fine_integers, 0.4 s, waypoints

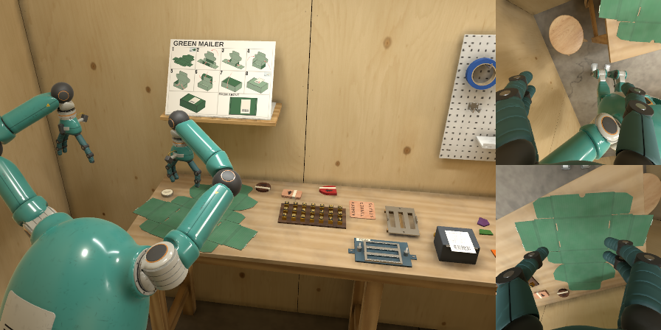R 507 5 1043, 0 0 -100, 0 100 0, 83, tips 0 -55 145, 12 46 146, -12 46 146. L 341 357 1139, 0 0 -100, 0 -100 0, 126, tips 0 75 145, 12 -75 146, -12 -75 146. Base. Camera -609 -904 1863, 76 44 -47, 49 -87 -2
50659,477,104257,-9,-31402,-6,8344,0,-5474,14546,1151,4580,14566,-1152,4580,14566,34104,35685,113913,31411,1,36,12610,0,7531,14467,1151,-7491,14565,-1152,-7492,14564,0,0,0

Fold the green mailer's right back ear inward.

50664,461,104254,-11,-31411,0,5683,0,-4084,13951,1151,3274,13165,-1152,3274,13165,34076,35717,113932,31414,-4,-1,10622,0,6582,14569,1152,-5508,14664,-1151,-5509,14663,6,24,0
